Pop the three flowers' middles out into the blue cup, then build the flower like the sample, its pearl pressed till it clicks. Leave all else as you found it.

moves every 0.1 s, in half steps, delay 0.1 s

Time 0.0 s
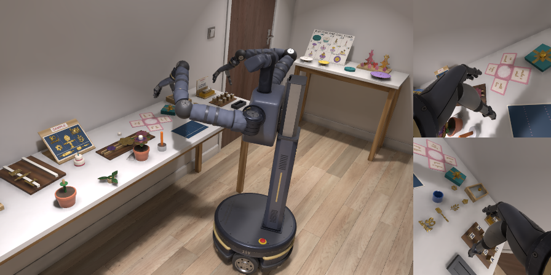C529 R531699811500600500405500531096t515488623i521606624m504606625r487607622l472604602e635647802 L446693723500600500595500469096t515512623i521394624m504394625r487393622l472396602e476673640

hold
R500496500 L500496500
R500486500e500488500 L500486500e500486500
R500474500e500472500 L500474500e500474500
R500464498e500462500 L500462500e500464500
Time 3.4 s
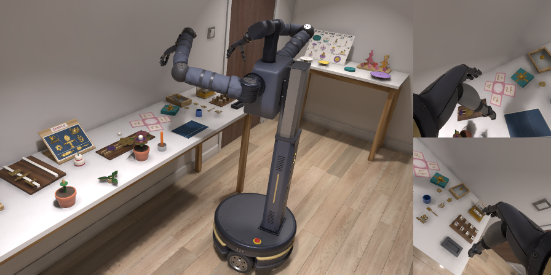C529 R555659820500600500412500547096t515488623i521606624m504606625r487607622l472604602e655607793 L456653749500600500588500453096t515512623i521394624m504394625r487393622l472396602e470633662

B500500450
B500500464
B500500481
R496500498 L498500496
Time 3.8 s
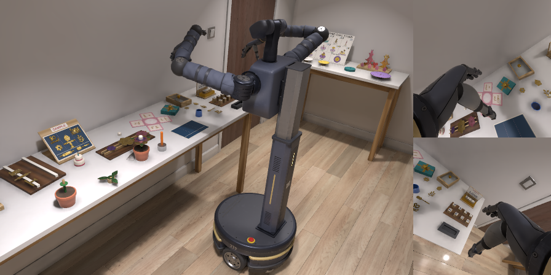C529 R577659824500600500420500561096t515488623i521606624m504606625r487607622l472604602e672607781 L468653770500600500580500440096t515512623i521394624m504394625r487393622l472396602e468633681

R494498498 L496500494
hold
hold
hold
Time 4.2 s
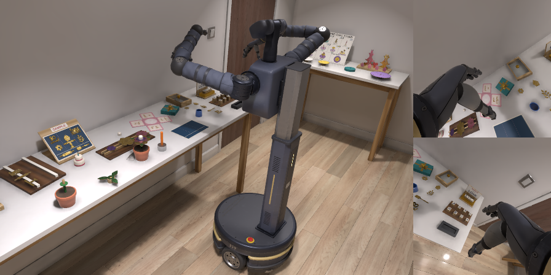C529 R578659824500600500421500561096t515488623i521606624m504606625r487607622l472604602e672607781 L468653770500600500579500439096t515512623i521394624m504394625r487393622l472396602e468633682

hold
hold
hold
hold
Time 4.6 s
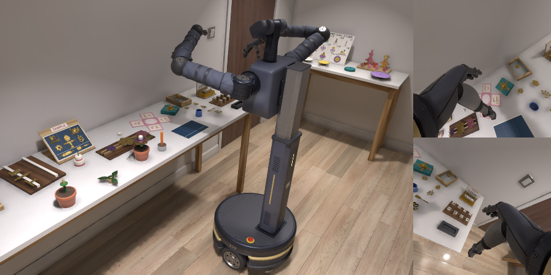C529 R578659824500600500421500561096t515488623i521606624m504606625r487607622l472604602e672607781 L468653770500600500579500439096t515512623i521394624m504394625r487393622l472396602e468633682

Rt518509502i501507497m500503500r500501500
Rt548539497i502520490m500516497r499508497l499502499
Rt558569479i504529482m500529491r498521491l496506496
Rt536587459i505530476m500537482r497525486l492512490
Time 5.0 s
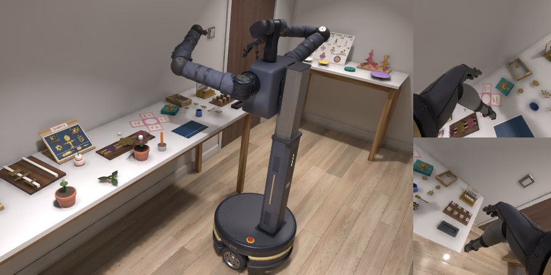C529 R578659824500600500421500561096t526493625i522609623m504609625r487608622l472604602e672607781 L468653770500600500579500439096t515512623i521394624m504394625r487393622l472396602e468633682

Rt497577456m501529481r496526482l491514488
Rt481548471l492513487
Rt484520488i500503496r499506495l496505494
Rt492503500i497493507m499494505r500498501l498502497
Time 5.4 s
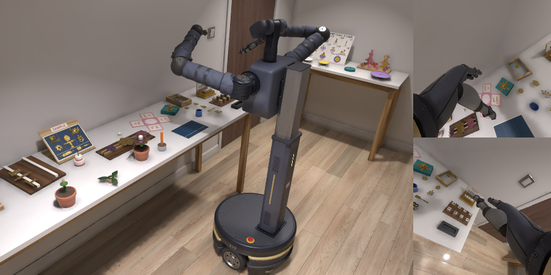C529 R578659824500600500421500561035t567596579i526640602m505651605r483641602l462619590e672607781 L468653770500600500579500439096t515512623i521394624m504394625r487393622l472396602e468633682

Rt495488509i491463523m499456522r501474516l500493506
Rt489474512i492431525m500410507r503431514l505460515
Rt478462507i496423513m502407469r506408479l513428495
Rt468457495i499450501m502442450r506431452l515432463
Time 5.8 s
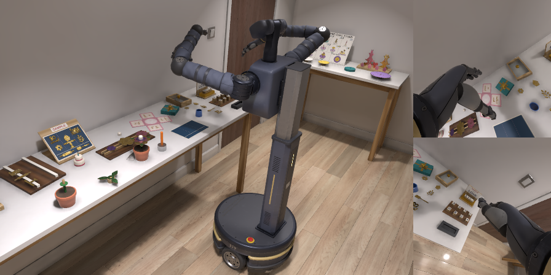C529 R578659824500600500421500561000t554589586i518603625m504601625r484609619l463606601e672607781 L468653770500600500579500439096t515512623i521394624m504394625r487393622l472396602e468633682

Rt477472493i499479497r503471456l504464456
Rt487483495i500496499l505493476
Rt494496497i500498499m500499496r501499493l503500494
Rt497498498i500497499r500501495l501501496
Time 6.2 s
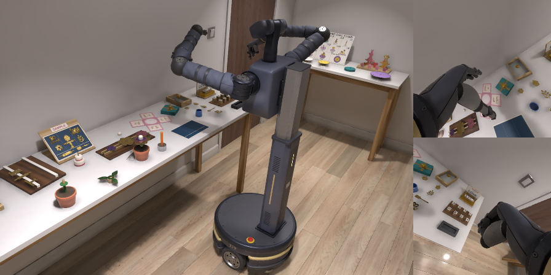C529 R578659824500600500421500561000t525548582i517554626m506544576r490539571l476538563e672607781 L468653770500600500579500439096t515512623i521394624m504394625r487393622l472396602e468633682

R500502500t498497499i500495499
R498510500498500500500i500497499e500512510
R496520502498500498500i501497499e500526524
R494530504496500498500e498536532
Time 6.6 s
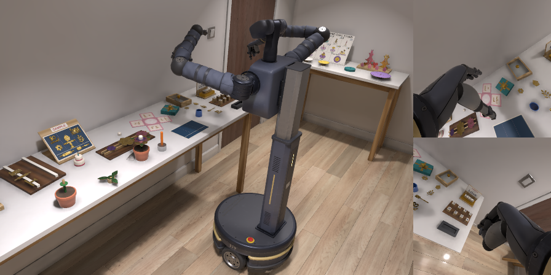C529 R578660824500600500421500561000t522545580i517550625m506543574r490540566l477539560e672608782 L468653770500600500579500439096t515512623i521394624m504394625r487393622l472396602e468633682

R488540504496498498500e496548540
R484550504496498496500i499502501e489560548
R476554502496498496500e483568554
R468558500496500496500e477578558
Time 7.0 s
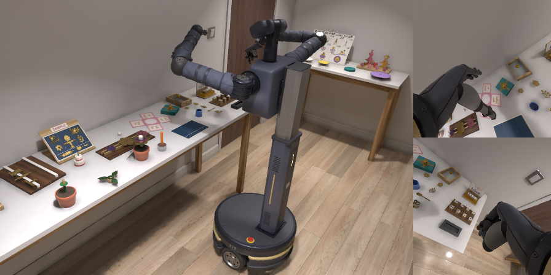C529 R575669825502600496420504560000t521544580i518546624m506543574r490540566l477539559e671619790 L468653770500600500579500439096t515512623i521394624m504394625r487393622l472396602e468633682

R462560498498500496500e467582558
R454558494e459588556
R448554489
R442550485502498500500
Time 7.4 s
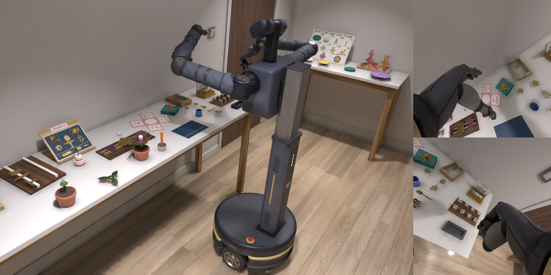C529 R567682824505600494420507560000t521544580i517548625m506543574r490540566l477539559e664637803 L468653770500600500579500439096t515512623i521394624m504394625r487393622l472396602e468633682

R438544481504500500500
R436536479504502502500e436580533
R438528477504500504500e436562525
R444520475506500504500
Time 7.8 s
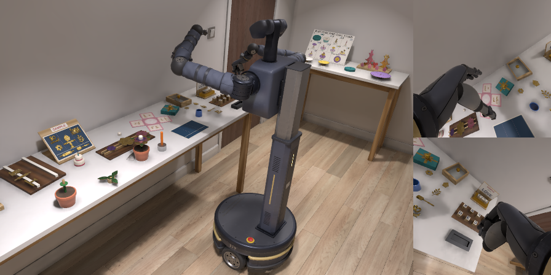C529 R554692820504600496420506560000t521544580i517548625m506543574r490540566l477539559e651656812 L468652770500600500579500439096t515512623i521394624m504394625r487393622l472396602e468633682

R450514475504502504500
R458510480504502504500
R470506484504502504500
R482504488
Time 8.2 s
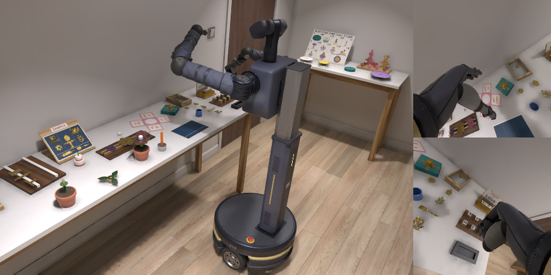C529 R542695816501600499421502561000t521544580i517548625m506543574r490540566l477539559e639667815 L468653770500600500579500439096t515512623i521394624m504394625r487393622l472396602e468633682

R492502494
hold
R500498500
hold
hold
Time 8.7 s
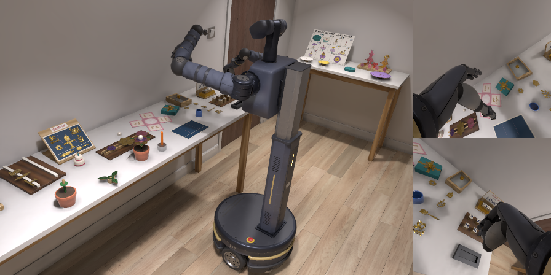C529 R540696814500600500421500561000t521544580i517548625m506543574r490540566l477539559e636669816 L468653770500600500579500439096t515512623i521394624m504394625r487393622l472396602e468633682

Lm500501500
R500500500 Li498500500m500515500r500508501l500501501
Li496500500m500547485r500538496l502520507
Li495500500m501554465r502563471l505552498
Lm502540454r502552450l507562471
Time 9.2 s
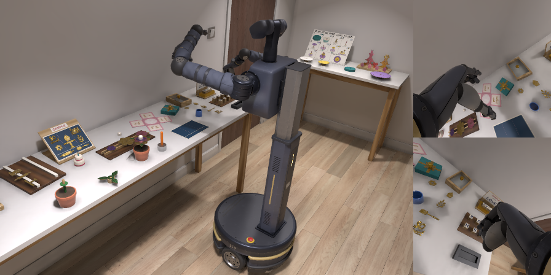C529 R540696814500600500421500561000t521544580i517548625m506543574r490540566l477539559e636669816 L468653770500600500579500439085t515512623i518395624m504429618r487421621l473409608e468633682

Li498500500m502517465r502525452l505540452
Lr501504474
Ll500499483
Lm500500499l501500498
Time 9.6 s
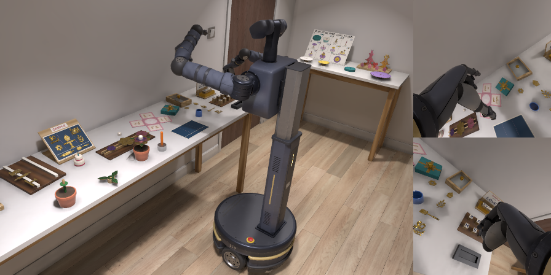C529 R540696814500600500421500561000t521544580i517548625m506543574r490540566l477539559e636669816 L468653770500600500579500439071t515512623i515395624m506457575r490460568l478462563e468633682

R496502496498504504500 L494502492t500492501i500508501r500500499l500499498
R492506492496510508500 L484508478498498502500t500488502i500511502
R484512484492520512500 L468516458496494502500t500487501i500512501
R474520474488532520500 L451526435494492502500t500495500i500503500
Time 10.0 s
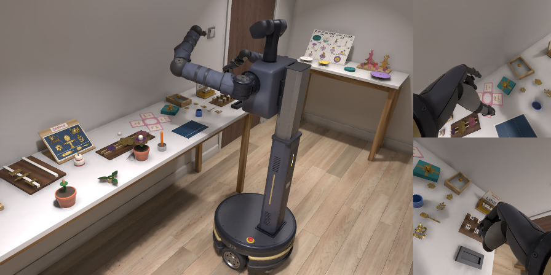C529 R539696813497600498423499564000t521544580i517548625m506543574r490540566l477539559e636669815 L467653768499600499579500439060t515505624i515402625m506457575r490460567l478461560e467634680

R466524468486540526500 L439534421492490504500t500485501i500516501m500500498r500499498l501500499
R464528466484544528500 L433538413490490504500t500498500i500503500m500500499r500499500l501500500e479518422
R466530466482544528500 L431540411490490504500t500498499i500502499e483518418
R466530464482544528500 L433542411490490504500t501485499i501514499r500500499l500500499e489518422
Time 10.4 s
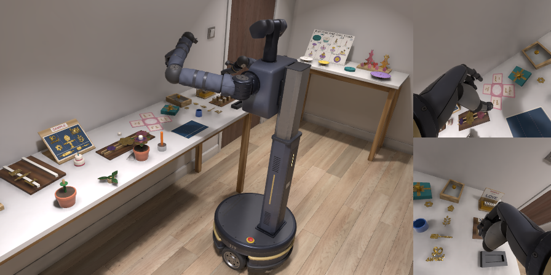C529 R530702806475596490449495586000t521544580i517548625m506543574r490540566l477539559e631678813 L452661749497600493584499446043t515493625i515414626m506456573r490460566l479461559e463638666

R464530464482546528500 L433546411490488504500t502461492i503539492m500500497r500500497l500500497
R464528464482546528500 L433548413490488506500t499503500i499496500m500500501r500501500l500501500
R464528464482546528500 L433550413490490506500t499517501r500500502l500500501
R464532462484546528500 L435552413490490504500r500500502l500500502
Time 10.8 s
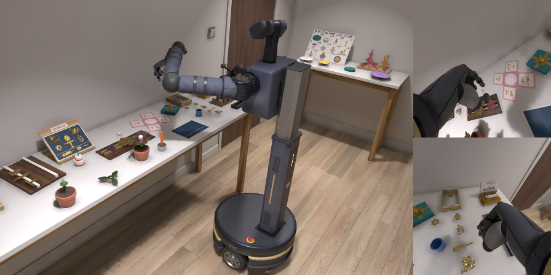C529 R522708798451587490481501598000t521544580i517548625m506543574r490540566l477539559e621693807 L437672729494599485589498453021t515478624i516428625m506457573r490460565l479461558e461643648

R464532462484546530500 L435554415490488504500e507514434
R462530462482544530500 L435554417490488506500
R464530464484544528500 L435554417492490506500
R466528464484542526500 L437556415492490504500
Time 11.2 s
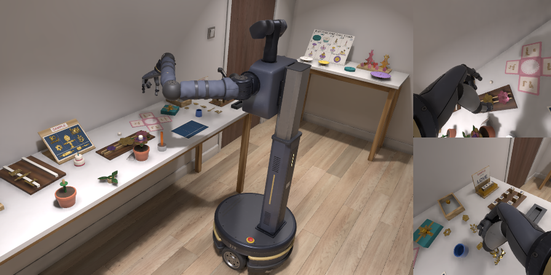C529 R513715790432573499514515598000t521544580i517548625m506543574r490540566l477539559e611708795 L422684710492597477592498461044t515494625i515413626m506457574r490460566l479461560e463647634

R472522470488534520500 L435556415490488504500
R482516480492522514500 L435558417490488506500
R490510490494512508500 L437560419490490506500e512512466
R496502498498504504500 L439560419492490506500e512506468
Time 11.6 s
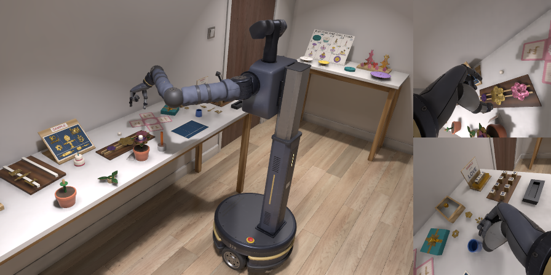C529 R507719784423563510533526591000t521544580i517548625m506543574r490540566l477539559e603717782 L408697691492595469595498469044t515494625i515413626m506457574r490460566l479461560e465652624

R500500500 L439560419492490506500
L439564421490490506500
L439566423490488506500
L439568423492488506500
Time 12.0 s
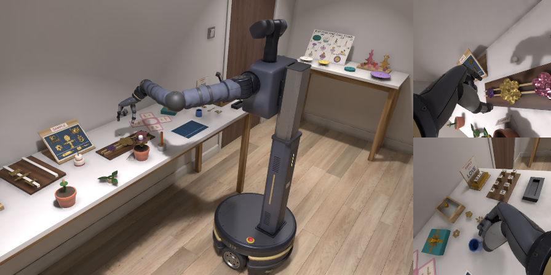C529 R507719784423562510533526590000t521544580i517548625m506543574r490540566l477539559e603717781 L396709675491592463597500476044t515494625i515413626m506457574r490460566l479461560e468655619

L443566425492490506500
L449562433492492506500
L459550448494492504500
L470534464496494502500
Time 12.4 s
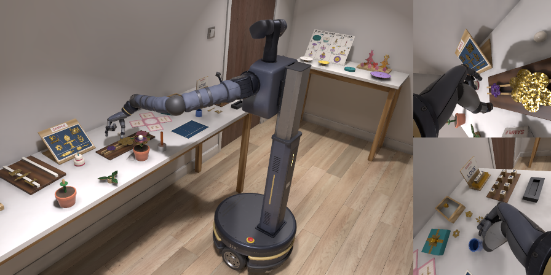C529 R507719784423563510533526591000t521544580i517548625m506543574r490540566l477539559e603717781 L382725656491589456599502485044t515494625i515413626m506457574r490460566l479461560e468660620

L484518482498498502500
hold
L500500500
hold
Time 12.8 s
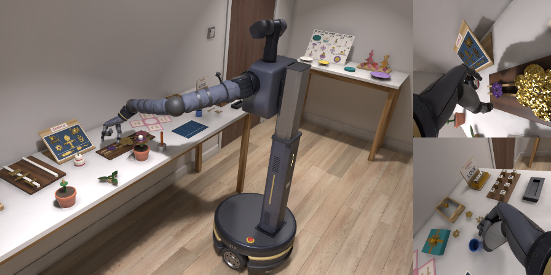C529 R507719784423563510533526591000t521544580i517548625m506543574r490540566l477539559e603717781 L379728652491589454599503486044t515494625i515413626m506457574r490460566l479461560e467662622

hold
hold
L502514500t500497500i500504500
L502530500498500500500e496504512
L502540500t500497500i500504500e498510514
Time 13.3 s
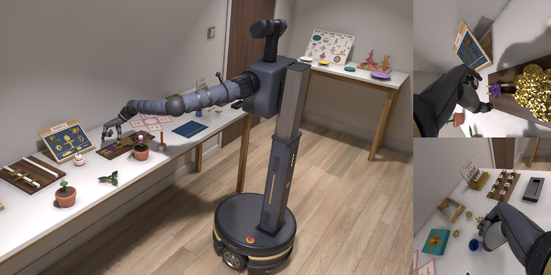C529 R507719784423563510533526591000t521544580i517548625m506543574r490540566l477539559e603717781 L379731652491588454599503487042t515492625i515415626m506457574r490460566l479461560e467663622

L500538502500500502500t500497500i500504500
L502532500
L502522500t500497500
L502512500t500497500i501505500
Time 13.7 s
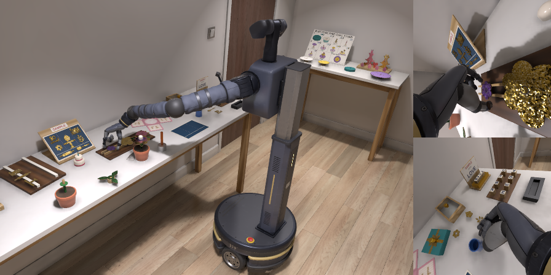C529 R507719784423563510533526591000t521544580i517548625m506543574r490540566l477539559e603717781 L379738652491588454599503487036t515489625i515419626m506457574r490460566l479461560e467665625

L500504500t501483498i502519497m500500498r500500498l500500498
Lt500497500i500504500m500500499r499500500l501500500
Lt500503500i500493500m500500501r500500501
Lt500501500i500498500m500500501r500500501l500500501
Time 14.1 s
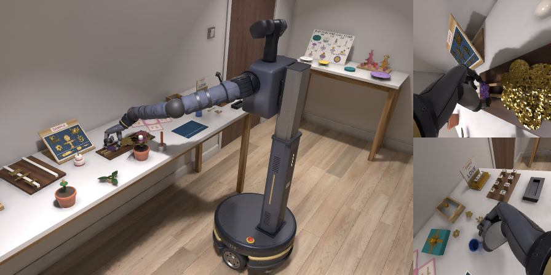C529 R507719784423563510533526591000t521544580i517548625m506543574r490540566l477539559e603717781 L379739652491588454599503486025t515482624i515427625m506457573r490460565l479461559e467666625

Lt500494499i500507499m500500499r500500499l500500499
Lm500500497r500500497l500500497
Lt500495500i500503500m500500501r500500501l501500500
Lt500497500i500501500m500500501r500500501l500500501
Lt500495500i500504500m500500499r500499499l500500499
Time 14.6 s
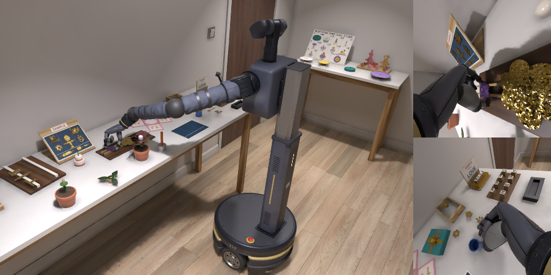C529 R507719784423563510533526591000t521544580i517548625m506543574r490540566l477539559e603717781 L379739652491588454599503486023t515481624i515427625m506457573r490460565l479461558e467666625

Lm500500497r500500497
Lt500495499i500506499m500500497r500500497l501500497
Lt500494499i501507499m500500497r500500497
L500496500m500500497r500500497l501499498
L500492500m500500497r500499498l500499498
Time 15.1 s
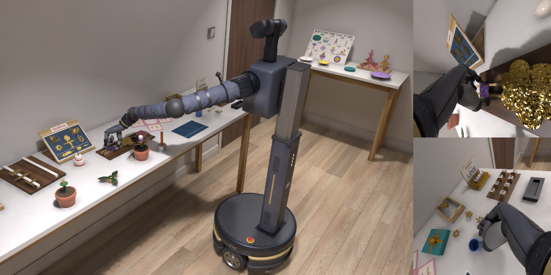C529 R507719784423563510533526591000t521544580i517548625m506543574r490540566l477539559e603717781 L379739652491588454599503486023t515480624i515428625m506457570r490460562l479461556e467666625

L500486500
L500484500
L500488500m500499499r500499499
hold
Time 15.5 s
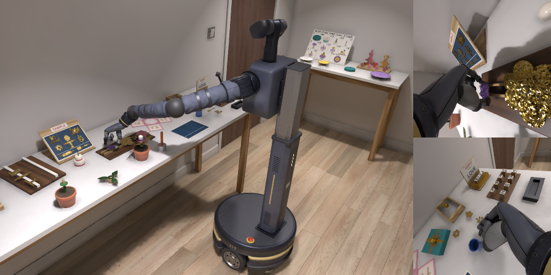C529 R507719784423563510533526591000t521544580i517548625m506543574r490540566l477539559e603717781 L379737652491588454599503486022t515480624i515428625m506457567r490459560l479460554e467665625

hold
hold
L510486510504500498500t501492499i501508499
L522472522508502494500t501485497i501514497l500500499
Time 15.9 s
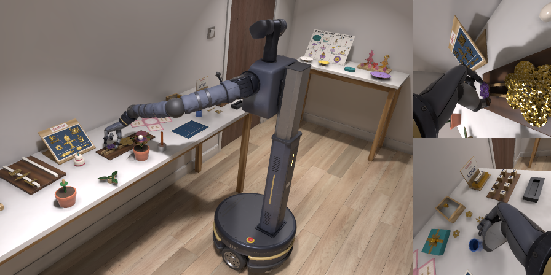C529 R507719784423563510533526591000t521544580i517548625m506543574r490540566l477539559e603717781 L379736653491588454599503487023t515480624i515428625m506456566r490458560l479460554e467665624

L542466542518506488500t501479495i502520495m500500499r499499498l500499498
L561466565528508482500t502479495m500500498
L573464577534510480500i503520494m500500497r500499498l500499498e510474464
L579464583536512478500r500499498
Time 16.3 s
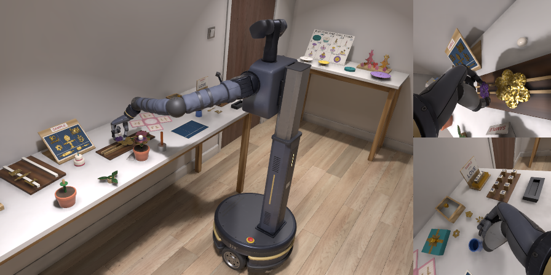C529 R507719784423563510533526591000t521544580i517548625m506543574r490540566l477539559e603717781 L390729664498595469598496482021t515479624i515429625m506456565r490458558l478459552e469661619

L581468585536512476500m500499499
L581472587536512476500
L583476587538512476500
L583478587538512476500
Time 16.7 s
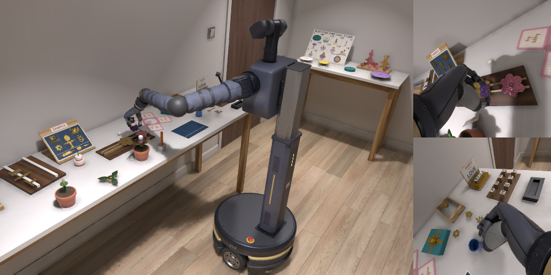C529 R507719784423563510533526591000t521544580i517548625m506543574r490540566l477539559e603717781 L408722684512599496595487470022t515479624i515430625m506455563r490457556l478458551e471658613

L581482587536512478500
L583486589536512478500e500504502
L583488589538512476500e498504506
L581488589538512476500
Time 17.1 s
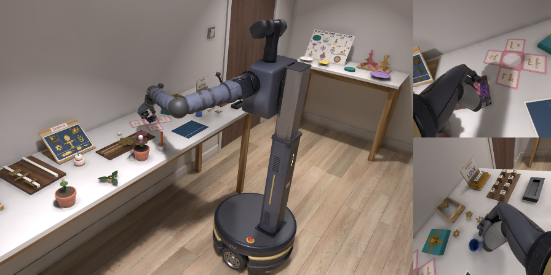C529 R507719784423563510533526591000t521544580i517548625m506543574r490540566l477539559e603717781 L427718705529593521589482457022t515479624i515430625m506455563r490457556l478458551e471659612

L583490587536512476500
L583490589536512478500
L581492589538510478500
L581492589538510478500t501479495i503519495m500500499
